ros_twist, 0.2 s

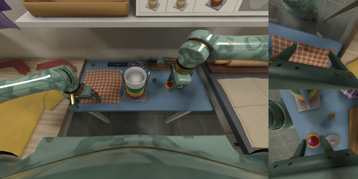R 395 -185 126, 2 0 -100, 100 -4 2, 48. L 345 249 46, -1 0 -100, -5 100 0, 110. Base. Camera 160 -1 505, 48 0 -88, -1 -100 0

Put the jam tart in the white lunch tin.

right_twist: {linear: {x: -0.104, y: 0.107, z: 0.115}, angular: {x: -0.02, y: 0.02, z: -0.02}}
right_gripper: {position: 0.048}
left_twist: {linear: {x: 0.000, y: 0.000, z: 0.000}, angular: {x: 0.00, y: 0.00, z: 0.00}}
left_gripper: {position: 0.110}
cmd_vel: {linear: {x: 0.000, y: 0.000}, angular: {z: 0.00}}
